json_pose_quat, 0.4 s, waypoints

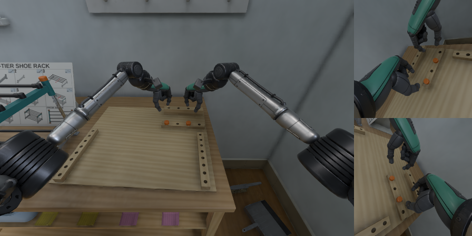R 707 -63 128, 7 6 -100, 77 63 10, 21, tips 15 22 124, 15 72 126, 7 44 74, -10 40 66, -21 39 60. L 713 58 129, 7 -6 -100, -76 65 -9, 21, tips 15 -22 124, 15 -72 125, 6 -43 74, -10 -40 66, -22 -39 60. Base. Head 0 27. Camera 167 0 470, 80 0 -60, 0 -100 0
{"right": {"position": [0.707, -0.063, 0.128], "rotation": [0.019, 0.426, 0.904, 0.044], "gripper": 0.021, "thumb": [0.015, 0.022, 0.124], "index": [0.015, 0.072, 0.126], "middle": [0.007, 0.044, 0.074], "ring": [-0.010, 0.040, 0.066], "little": [-0.021, 0.039, 0.060]}, "left": {"position": [0.713, 0.058, 0.129], "rotation": [0.018, -0.417, 0.908, -0.042], "gripper": 0.021, "thumb": [0.015, -0.022, 0.124], "index": [0.015, -0.072, 0.125], "middle": [0.006, -0.043, 0.074], "ring": [-0.010, -0.040, 0.066], "little": [-0.022, -0.039, 0.060]}, "base": [0.000, 0.000, 0.000], "head": [0.001, 0.471]}

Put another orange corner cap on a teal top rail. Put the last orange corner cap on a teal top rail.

{"right": {"position": [0.715, -0.054, 0.059], "rotation": [0.022, 0.423, 0.905, 0.046], "thumb": [0.015, 0.021, 0.124], "index": [0.015, 0.072, 0.125], "little": [-0.021, 0.039, 0.059]}, "left": {"position": [0.721, 0.050, 0.059], "rotation": [0.021, -0.421, 0.906, -0.047], "gripper": 0.022, "little": [-0.021, -0.039, 0.060]}}
